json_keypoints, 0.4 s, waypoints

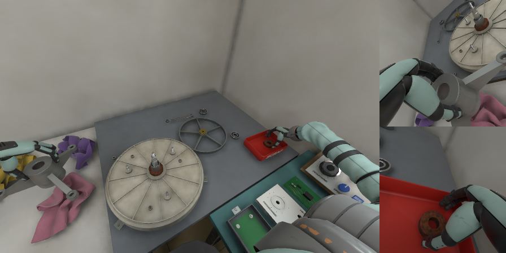R 329 -652 31, 15 24 -96, 84 -54 0, 60, tips 13 3 105, 19 74 105, 5 77 106. L 492 185 192, 0 0 -100, -50 87 0, 52, tips 13 -7 104, 21 -71 105, 5 -71 105. Base. Head -30 38. Camera 116 -44 558, 62 -39 -68, -49 -87 5
{"right": {"points": [310.8, -681.1, 145.5, 295.5, -630.4, 30.7, 362.7, -673.9, 30.4], "thumb": [12.6, 2.9, 104.6], "index": [19.5, 74.3, 105.5], "middle": [5.3, 76.7, 105.6]}, "left": {"points": [491.9, 185.0, 312.3, 473.8, 216.1, 192.3, 509.7, 153.7, 192.3], "thumb": [12.9, -6.8, 104.4], "index": [20.7, -71.5, 105.5], "middle": [4.9, -71.3, 105.3]}, "base": [0.0, 0.0, 0.000], "head": [-0.517, 0.666]}

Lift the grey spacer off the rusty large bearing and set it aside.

{"right": {"points": [310.4, -681.3, 153.1, 297.6, -632.1, 38.2, 359.9, -672.4, 38.0], "thumb": [12.6, 5.9, 104.6], "index": [20.5, 71.3, 105.5], "middle": [5.3, 71.4, 105.7]}, "left": {"points": [491.6, 185.2, 313.7, 477.1, 209.8, 193.7, 505.8, 160.1, 193.8], "thumb": [16.2, -45.4, 94.0], "index": [18.9, -51.6, 102.5], "middle": [5.4, -52.2, 100.4]}, "base": [0.0, 0.1, 0.000], "head": [-0.519, 0.665]}
